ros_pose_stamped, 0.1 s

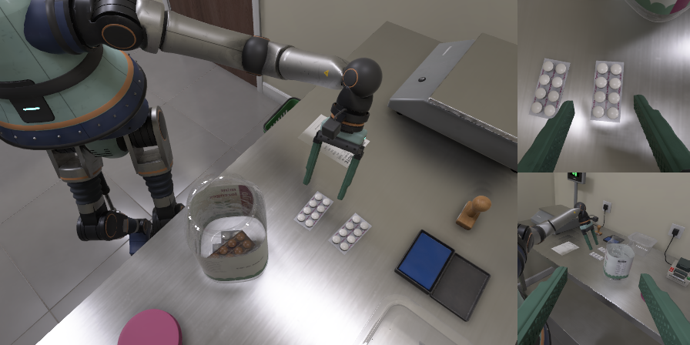R 258 -63 415, 17 94 -28, 98 -17 5, 80. L 341 616 66, 41 -25 -88, -56 -83 -2, 66. Camera 694 478 665, -56 0 -83, 7 100 -4
right_pose: {position: {x: 0.2577, y: -0.0625, z: 0.4149}, orientation: {x: -0.600, y: -0.528, z: -0.472, w: 0.373}}
right_gripper: {position: 0.0800}
left_pose: {position: {x: 0.3406, y: 0.6157, z: 0.0660}, orientation: {x: 0.925, y: -0.289, z: 0.239, w: 0.061}}
left_gripper: {position: 0.0659}

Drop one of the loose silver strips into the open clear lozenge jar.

right_pose: {position: {x: 0.2578, y: -0.0626, z: 0.4149}, orientation: {x: -0.600, y: -0.528, z: -0.472, w: 0.372}}
left_pose: {position: {x: 0.3410, y: 0.6166, z: 0.0498}, orientation: {x: 0.929, y: -0.265, z: 0.248, w: 0.069}}
